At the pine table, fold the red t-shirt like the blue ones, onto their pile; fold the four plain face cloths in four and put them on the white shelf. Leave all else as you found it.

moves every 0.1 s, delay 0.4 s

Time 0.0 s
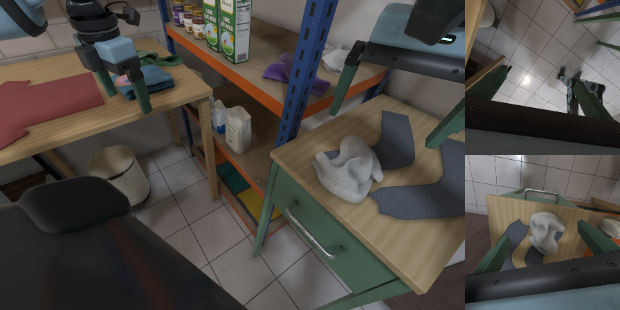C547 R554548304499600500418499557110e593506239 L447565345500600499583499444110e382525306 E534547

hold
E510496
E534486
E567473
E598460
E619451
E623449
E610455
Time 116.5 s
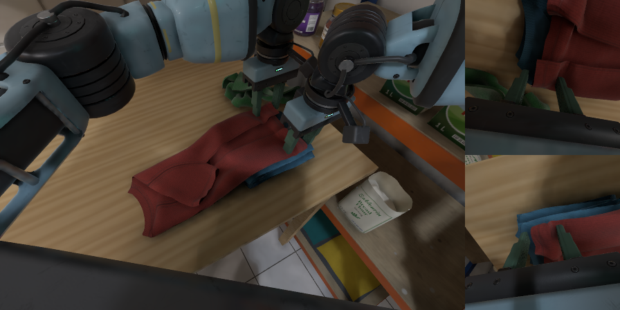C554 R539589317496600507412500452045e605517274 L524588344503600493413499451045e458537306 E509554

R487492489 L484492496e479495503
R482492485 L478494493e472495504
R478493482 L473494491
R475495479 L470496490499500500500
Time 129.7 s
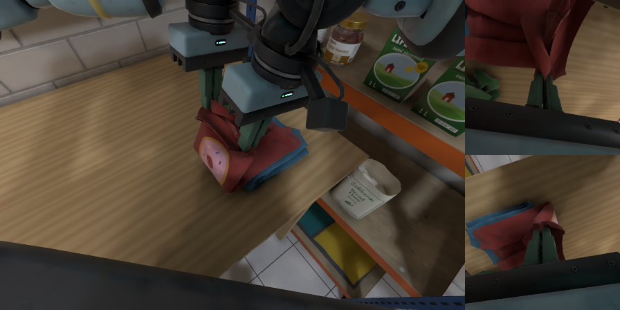C554 R509567300478598498417480448004e593507275 L493566322489599488420484442004e426521305 E509554

R516505514500501503500 L516505514500500504500
R516508513500502503500 L516508514500500503500
R516509512 L516509513500500503500
R514510511500501502500 L514510511501500503500
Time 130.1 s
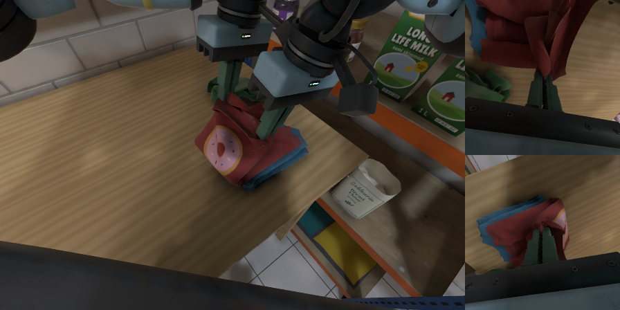C554 R517567306473596498417475451004e601511273 L501566329483598487421478443004e438518305 E509554

R513511510500501502500 L512511510501501503500
R511512509500501502500e509508497 L511513510500501502500
R510513509501501502500e506506498 L511514509500500502500
R509515508 L509515507
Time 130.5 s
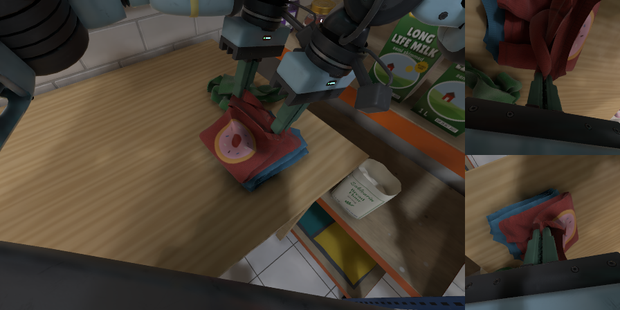C554 R524570311470595499417473452004e606515272 L507569334479597486422475443004e451521304 E509554

R508516506 L508515506500500501500
R507516505 L507516506500500501500
R505515504 L505516504
R503510502 L502510503
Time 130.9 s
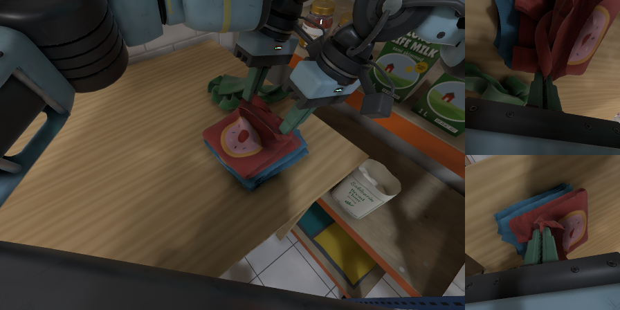C554 R529576315467594500417471453004e610519271 L512575338475596486423472443004e462525303 E509554

hold
L500500500
hold
hold
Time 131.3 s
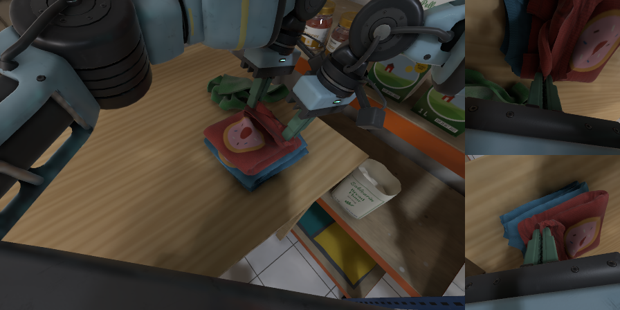C554 R532583318467594500417470453004e611523271 L516583340474596486423471443004e468530302 E509554

hold
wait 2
R503500502502500497510 L503499502502500497510
R505499504505500494524 L505499504504500494524
R507499506506500492500 L507499506506500492500
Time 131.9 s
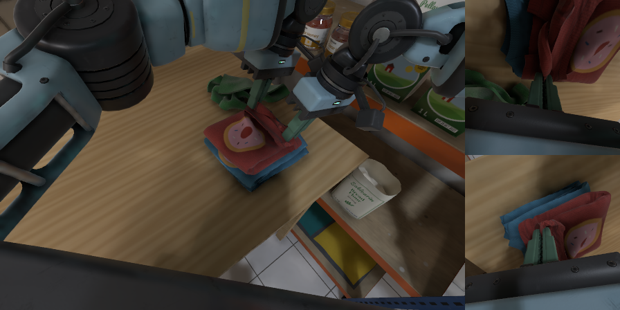C554 R532583318467594500417471453004e612524271 L516583341474596486423471443004e468531302 E509554

R508499506506500492509 L509499506506501492503e488494502
R511500508506500491500e496489499 L511500507506501491500e490494503
R514502509507501490500e495487499 L513502509507500490500
R515502511508500490500 L515502511508500489500
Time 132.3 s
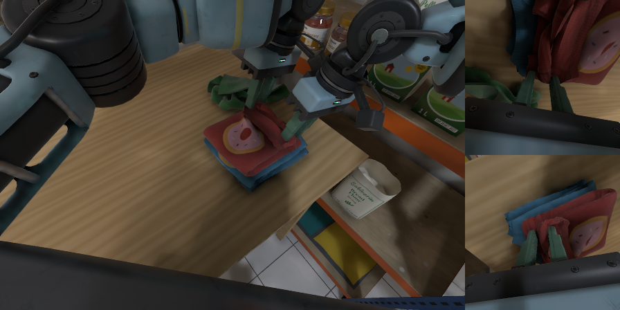C554 R534583319472596505415478452027e611522271 L517583342480597490422478442028e466530303 E509554

R516503511508500489500 L517503512507500489500
R518500513508500489500 L518500513507500489500
R517498513507500490500 L517499513507500490500
R511496508504500493500 L511496508505500493500
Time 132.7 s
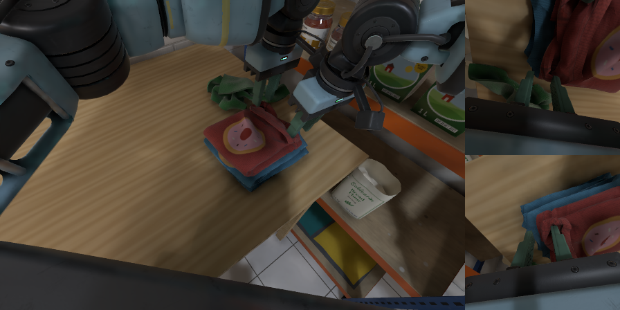C554 R539584322486598514413495451029e609517271 L522583345493600500420495441029e461528304 E509554

R504493502502500497500 L504493502
R500489500 L500489500501500499500
R499486499 L499487499
R499484499 L499485499
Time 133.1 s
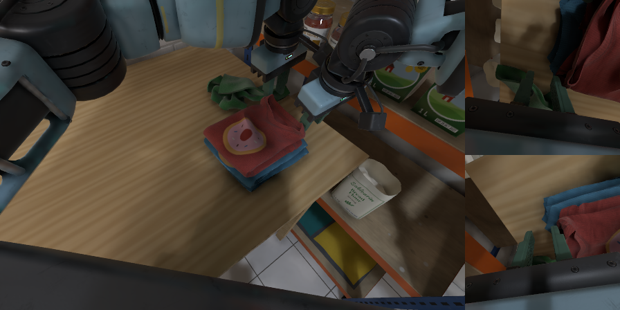C554 R546583328501597525414513451029e608514271 L530583350508599511420513441029e459529305 E509554

R499484499 L499483499
R498483499e497490497 L498482499
R498483499e496489497 L498483499
R498489499 L499489499
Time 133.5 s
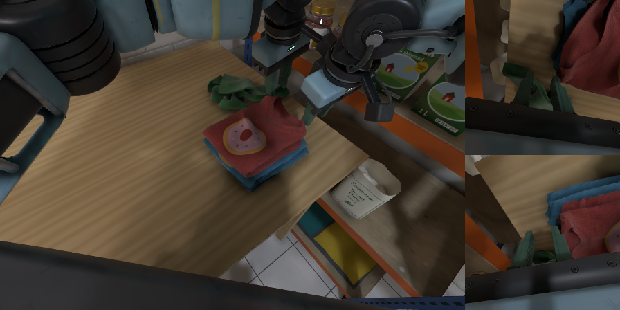C554 R546579328502597526414515451029e607512270 L530579350510599512421515441029e458527305 E509554

hold
hold
hold
hold
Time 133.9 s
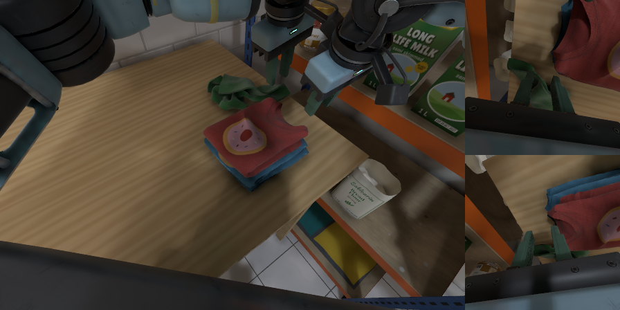C554 R546571327502597526414515451029e607508269 L529570350510599512421515441029e458524304 E509554

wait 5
L492501491498500501495
L484501483495500501488e479495503
L479501479494500501500e474494503
L479503478494500501492
